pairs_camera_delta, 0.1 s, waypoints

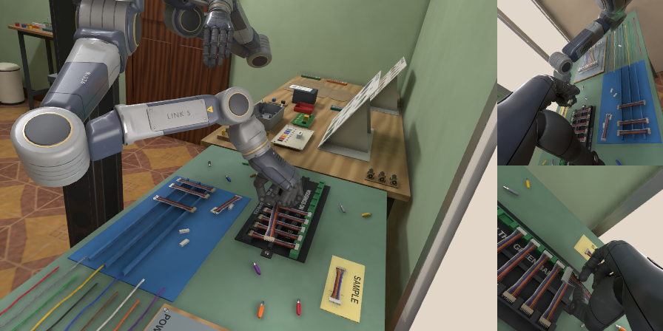R 59 90 741, -10 89 44, 97 18 -14, 2, tips 18 36 106, 18 59 108, 7 45 63, -10 43 56, -22 42 51. L -103 -268 909, -10 98 19, -9 -20 98, 96, tips 15 12 123, 21 -106 124, 4 -106 125, -13 -107 122, -28 -104 102. Base. Camera 490, 12 -89 -44

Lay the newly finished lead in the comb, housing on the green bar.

R: position x=+2 y=+0 z=+3 rotation rx=-0.2 ry=+1.5 rz=+0.8 grip=-2 thumb thumb_x=+1 thumb_y=+9 thumb_z=-6 index index_x=+2 index_y=-10 index_z=-6 middle middle_x=+0 middle_y=+0 middle_z=+0 ring ring_x=+0 ring_y=+0 ring_z=+0 little little_x=+1 little_y=-1 little_z=+1 | L: position x=+0 y=+0 z=+0 rotation rx=+0.1 ry=-0.9 rz=-0.4 | base forward=+0 left=+0 turn_left=+0.1
